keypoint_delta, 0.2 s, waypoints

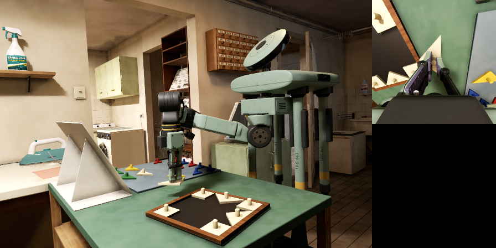R -52 221 828, 0 100 1, -49 0 87, 9. Base. Camera 294, 0 6 100, 100 5 0

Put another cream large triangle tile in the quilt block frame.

R520502448499501508502501489 B500500500
